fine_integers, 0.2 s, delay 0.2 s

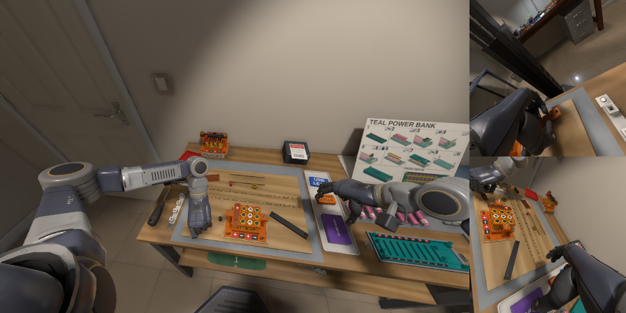R 393 -264 1007, 0 0 -100, 79 61 0, 86, tips 15 -4 124, 24 97 125, 6 97 125, -10 41 66, -22 39 59. L 336 175 868, 0 1 -100, 98 19 1, 6, tips 18 -32 106, 18 -63 108, 6 -44 71, -10 -40 62, -21 -39 57. Base. Camera 115 10 1459, 72 9 -69, 13 -99 0
39261,-26414,100711,13810,28200,71,8606,1514,-381,12436,2383,9742,12535,644,9709,12510,-1010,4056,6559,-2177,3918,5937,33646,17475,86770,-20038,-24181,-124,614,1762,-3197,10642,1777,-6271,10754,627,-4351,7056,-961,-4037,6233,-2074,-3882,5653,0,0,0

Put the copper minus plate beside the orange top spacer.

39248,-26441,100703,13812,28198,76,8571,1521,-306,12439,2379,9746,12535,641,9727,12510,-1016,4064,6482,-2155,3914,5944,34343,12738,93892,-16007,-27110,32,0,1825,-4116,10217,1978,-5385,10336,627,-4355,6551,-957,-4034,5836,-2049,-3937,5286,-27,2,-1
